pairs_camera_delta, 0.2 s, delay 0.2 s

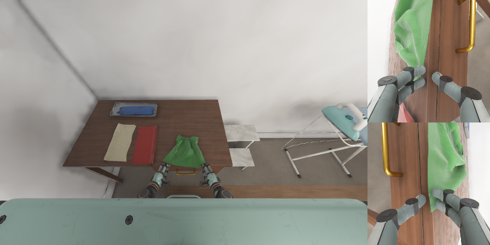R 131 299 808, -28 -34 89, -1 -93 -36, 12, tips 0 -14 145, 12 14 147, -12 17 147. L -111 296 805, 32 -34 88, 0 94 35, 11, tips 0 14 145, 12 -14 147, -12 -14 147. Base. Head 0 55. Camera 1633, 0 -57 -82

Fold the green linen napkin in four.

R: position x=+0 y=-1 z=-4 rotation rx=-0.1 ry=+0.0 rz=+0.0 grip=-12 thumb thumb_x=+0 thumb_y=+7 thumb_z=+0 index index_x=+0 index_y=-6 index_z=-1 middle middle_x=+0 middle_y=-7 middle_z=+0 | L: position x=+1 y=+0 z=-4 grip=-11 thumb thumb_x=+0 thumb_y=-8 thumb_z=+0 index index_x=+0 index_y=+8 index_z=+0 middle middle_x=+0 middle_y=+8 middle_z=+0 | base forward=+0 left=+0 turn_left=+0.0 | head pan=+0.1 tilt=+0.0
